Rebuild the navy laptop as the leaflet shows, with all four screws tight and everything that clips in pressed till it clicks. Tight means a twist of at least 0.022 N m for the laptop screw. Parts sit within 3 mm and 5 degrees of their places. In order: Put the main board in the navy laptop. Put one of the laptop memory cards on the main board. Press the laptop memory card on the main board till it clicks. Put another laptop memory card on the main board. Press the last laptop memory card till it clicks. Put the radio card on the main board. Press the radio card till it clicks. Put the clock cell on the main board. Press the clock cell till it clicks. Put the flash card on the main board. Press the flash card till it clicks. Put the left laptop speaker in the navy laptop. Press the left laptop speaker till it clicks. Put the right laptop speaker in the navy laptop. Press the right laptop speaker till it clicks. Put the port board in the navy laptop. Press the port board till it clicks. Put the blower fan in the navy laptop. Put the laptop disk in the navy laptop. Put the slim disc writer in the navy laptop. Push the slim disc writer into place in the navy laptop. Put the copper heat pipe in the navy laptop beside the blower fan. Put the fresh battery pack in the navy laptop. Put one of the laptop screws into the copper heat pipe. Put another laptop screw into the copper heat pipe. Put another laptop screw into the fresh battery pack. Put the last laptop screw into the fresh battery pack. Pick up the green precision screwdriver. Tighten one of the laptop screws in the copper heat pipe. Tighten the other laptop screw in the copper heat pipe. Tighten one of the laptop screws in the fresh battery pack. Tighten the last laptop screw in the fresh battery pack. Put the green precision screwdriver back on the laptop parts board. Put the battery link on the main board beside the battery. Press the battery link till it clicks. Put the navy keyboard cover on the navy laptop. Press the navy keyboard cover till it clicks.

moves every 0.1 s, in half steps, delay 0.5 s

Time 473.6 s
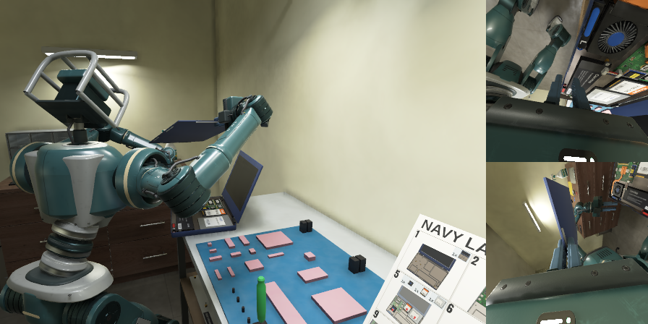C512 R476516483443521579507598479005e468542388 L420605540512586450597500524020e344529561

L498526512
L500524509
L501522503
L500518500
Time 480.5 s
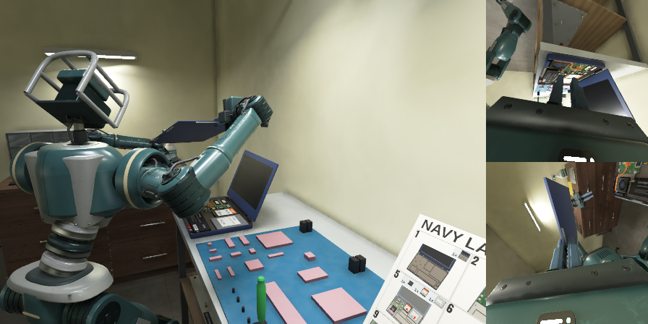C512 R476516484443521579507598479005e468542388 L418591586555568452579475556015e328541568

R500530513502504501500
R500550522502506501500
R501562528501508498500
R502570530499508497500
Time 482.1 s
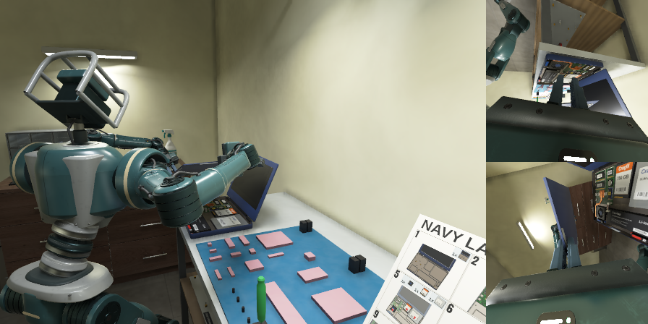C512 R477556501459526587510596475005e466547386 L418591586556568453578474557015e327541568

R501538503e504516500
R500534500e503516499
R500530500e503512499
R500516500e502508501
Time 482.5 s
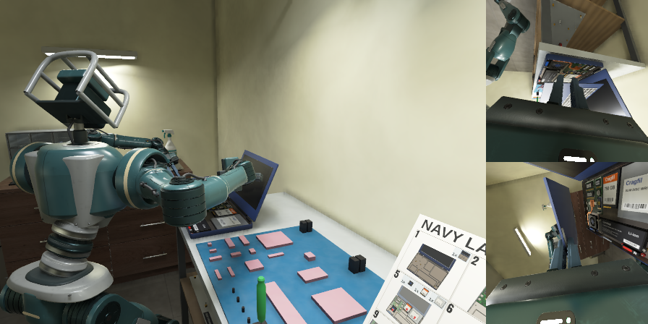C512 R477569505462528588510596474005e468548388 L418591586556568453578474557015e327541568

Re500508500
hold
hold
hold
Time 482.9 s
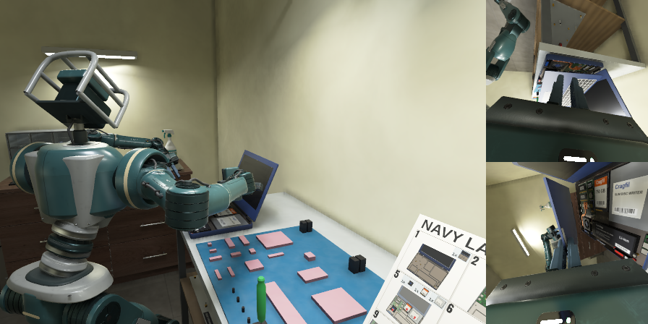C512 R477576505462528588510596474005e469550388 L418590586556568453578474557015e327540568

hold
hold
R501508498505500503500
R502520496510500503500
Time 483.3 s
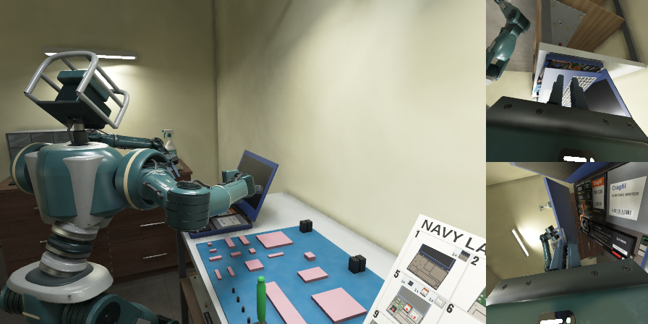C512 R477577505462528588510596474005e469551388 L418591586556568453578474557015e327541568

R505532496513500505500
R505538494514500507500
R505542494514500507500
R505542494514500507500e495548502
R505542496515500506500e493550501
R505540496513500505500e495544504
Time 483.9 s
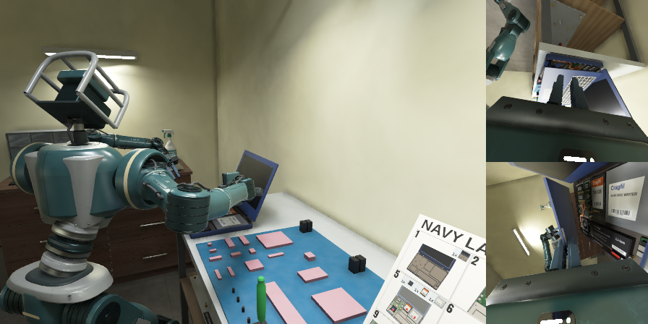C512 R478580505462524589509597477005e469555388 L418591586556568453578474557015e327541568

R502532496e496530503
R501520498e499514502
Re500504500
hold
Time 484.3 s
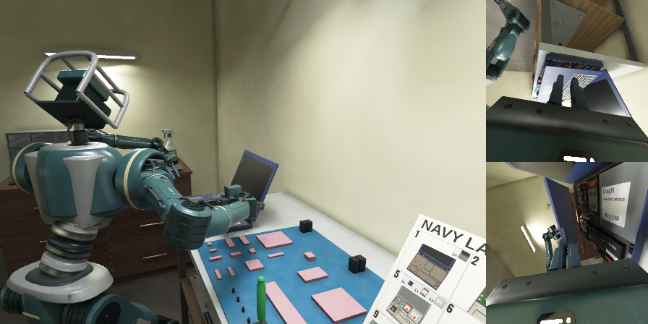C512 R479589504461514591504599486005e468564388 L418591586556568453578474557015e327541568

hold
hold
hold
hold
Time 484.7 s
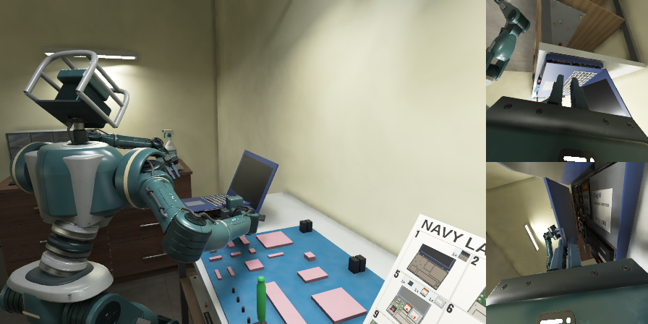C512 R479595503461510592503599490005e468567389 L418591586556568453578474557015e327541568

hold
R499502502
R499506502
R499508502503500504500
R500506500
R500506500
R500504500
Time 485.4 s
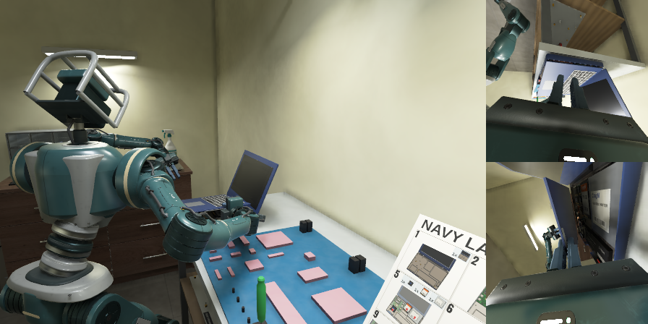C512 R479595503461511592503599490005e468567389 L418591586556568453578474557015e327541568

R500502500502500501500
hold
hold
R500496500
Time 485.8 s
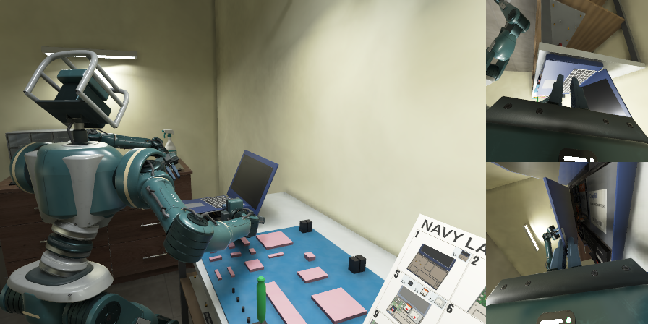C512 R479597504461510591502599490005e469568389 L418591586556568453578474557015e327541568

R500492500
R502494501
R503498499
R503502499
R500502500
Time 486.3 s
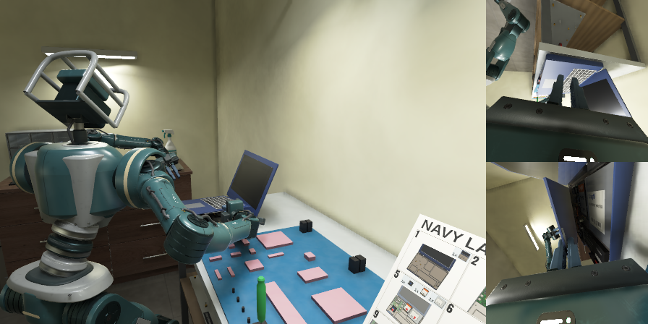C512 R479597503461510592502600491005e469568389 L418591586556568453578474557015e327541568

R500502500
hold
hold
hold
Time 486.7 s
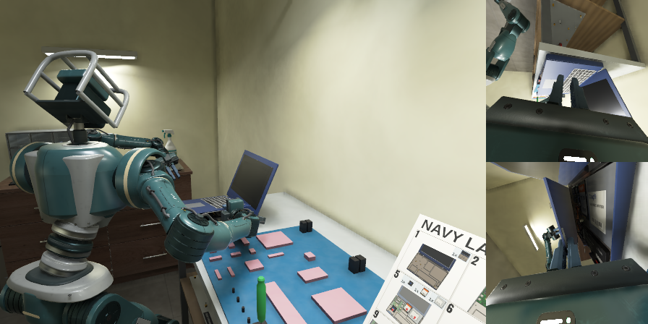C512 R480597503461510591502599490005e469568389 L418591586556568453578474557015e327541568

hold
R500500500498500499535
hold
hold
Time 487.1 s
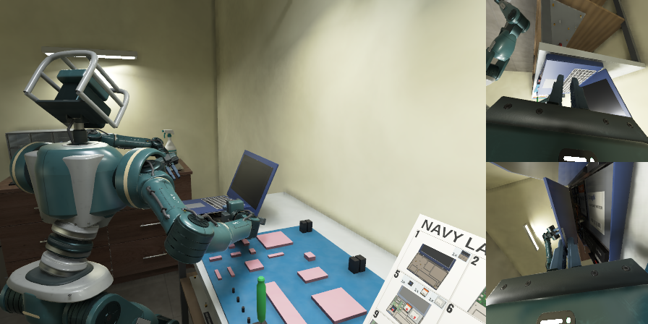C512 R480597503461510591502600491005e469569390 L418591586556568453578474557015e327541568

hold
hold
hold
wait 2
R499502502495500497500e502496501
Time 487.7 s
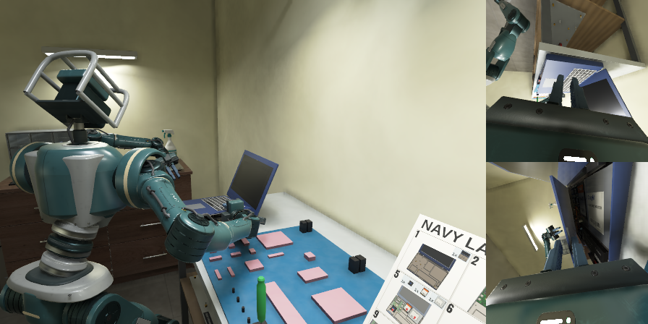C512 R480598503461511591503599490029e469568390 L418591586556568453578474557015e327541568

R497506505480500492500e514464503
R496512507466500487500
R496516507460500486500
R499518506456500484500
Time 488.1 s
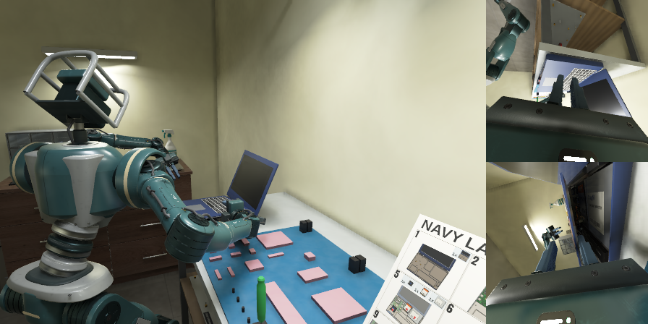C512 R480598503461510591503599490040e469568390 L418591586556568453578474557015e327541568

R500520504457500482500
R499522502457498482500
R501524498456500484500
R503524495460500486500e527432543
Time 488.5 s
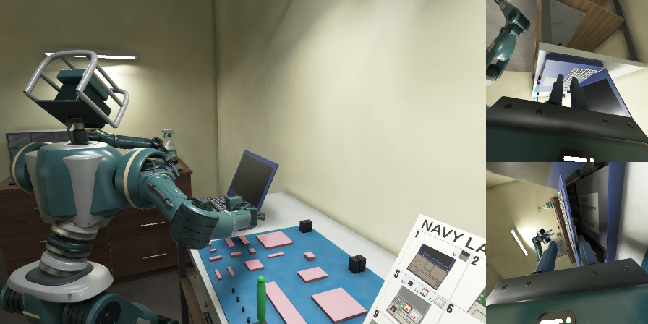C512 R479600504462532587510595470040e474557391 L418591586556568453578474557015e327541568

R505518487470500489500
R508512480481500493500
R508510480
R506508483
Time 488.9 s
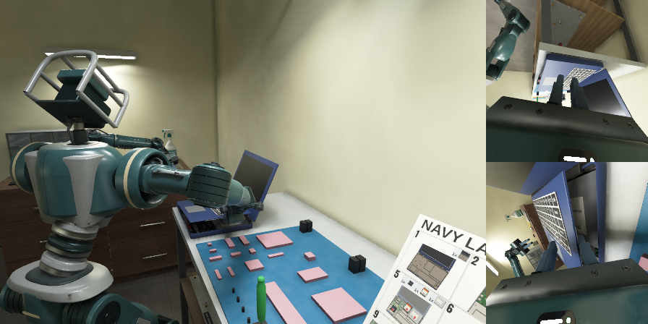C512 R479605504468562571521578442040e481538400 L418591586556568453578474557015e327541568

R506506485
R505504487
R504504488
R506500489
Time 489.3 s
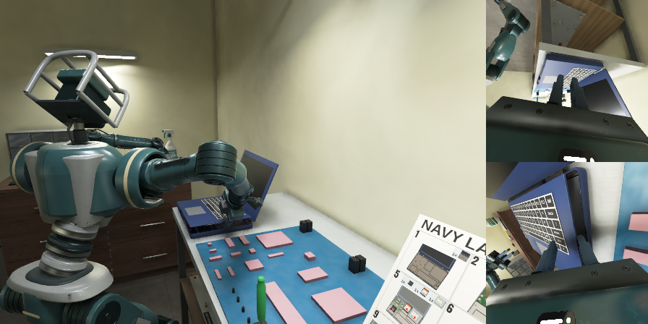C512 R480608501471574561526567430040e483531403 L418591586556568453578474557015e327541568

R506496488
R504494488
hold
hold
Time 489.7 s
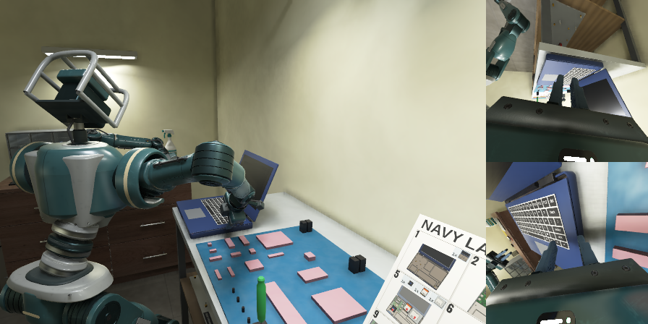C512 R481609498471574561526567431040e481531401 L418591586556568453578474557015e327541568

hold
hold
hold
R502488501
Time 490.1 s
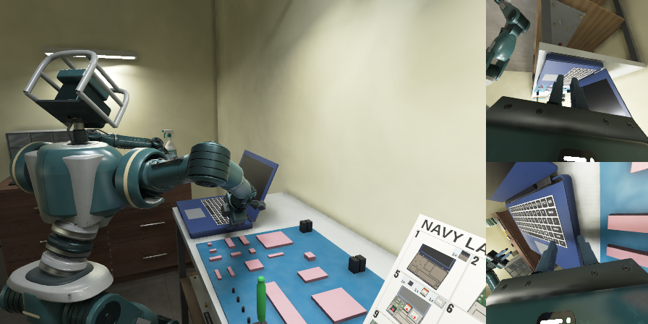C512 R482608496471574561526567431040e479531400 L418591586556568453578474557015e327541568

R503476506499498497500
R509478525494484486500
R515492546490468472460
R516500565492456460500 L502502501
R509502574491446452500
R489502578488434449500e576558589
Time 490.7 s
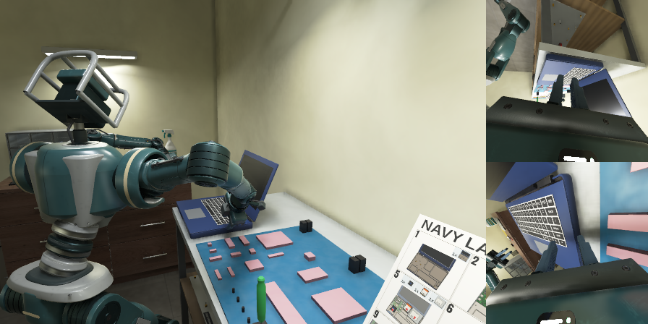C512 R482607497471574561526567431040e479530400 L418591586556568453578474557015e327541568

R469504577484426449500e578600601
R461504570481426454500
R461502563480432460500
R467500551482444470500e526614624
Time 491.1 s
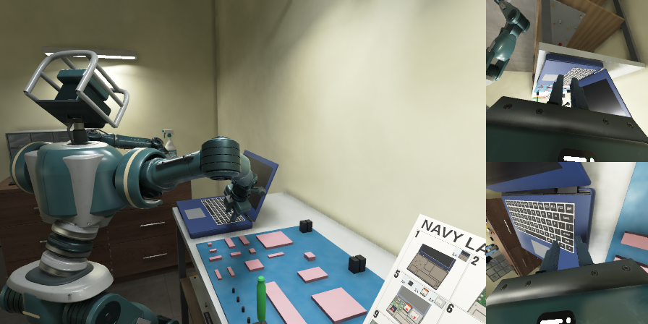C512 R485605507475583549556554437021e491531413 L418591586556568453578474557015e327541568

R474500536486458479500
R485500519492474489500
hold
hold
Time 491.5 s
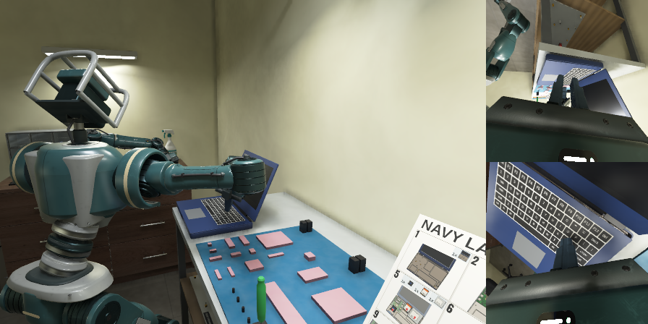C512 R479606522486595528594522473000e505557437 L418591586556569453578474557015e327541568

hold
hold
hold
hold
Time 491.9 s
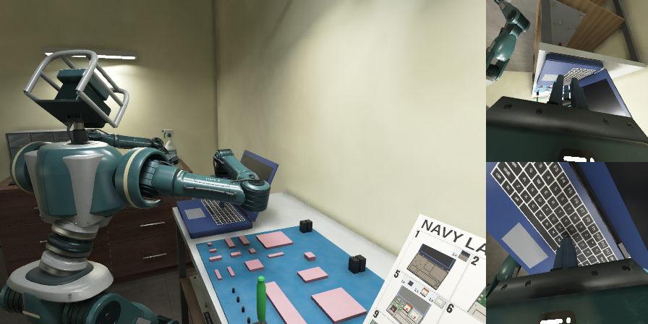C512 R475606528492598517600508498000e506566450 L418591586556568453578474557015e327541568

R498502499
hold
hold
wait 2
Re502486501
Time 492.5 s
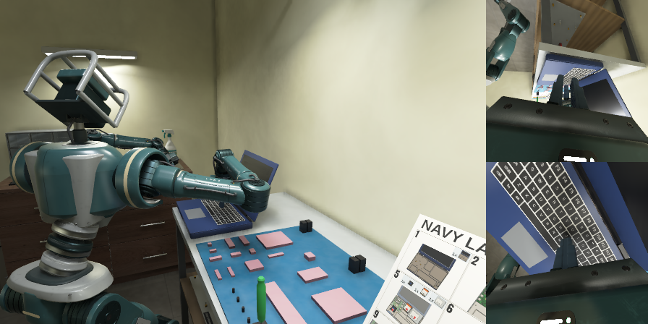C512 R475606528492598517600508498000e506566450 L418591586556568453578474557015e327541568

Re503478499
Re503476495
Re502478496
Re503474499
hold
Re502480501
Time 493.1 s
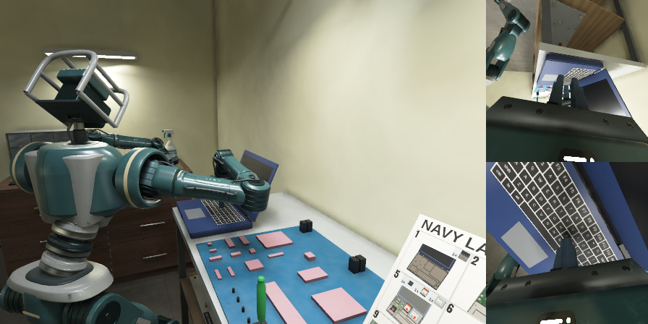C512 R475606528492598517600508498000e506564450 L418591586556568453578474557015e327541568

hold
Re503478499
hold
Re500480500 Le502500501
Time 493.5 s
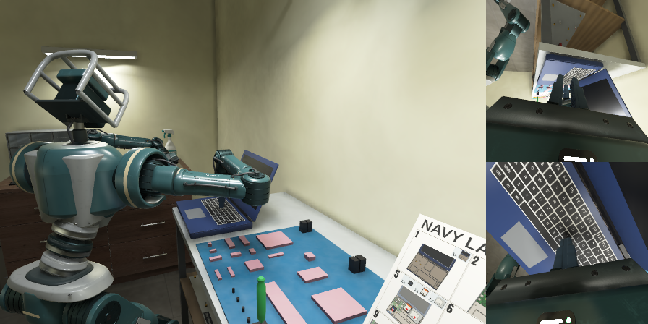C512 R475606528492598517600508498000e506559449 L418591586556568453578474557015e327541568

hold
hold
hold
hold
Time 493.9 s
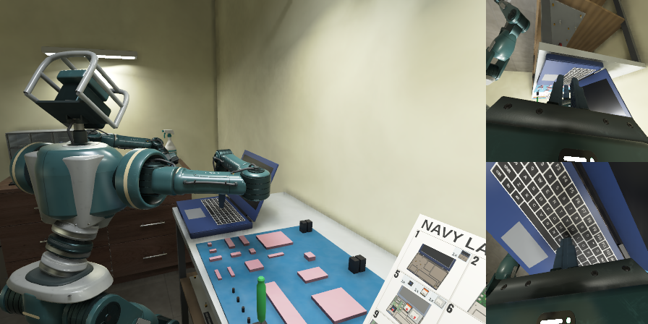C512 R475606528492598517600508498000e507555449 L418591586556568453578474557015e327541568

R489500503496492498500
R471500508493482496500
R445500514487468491500
R428500517484456487500
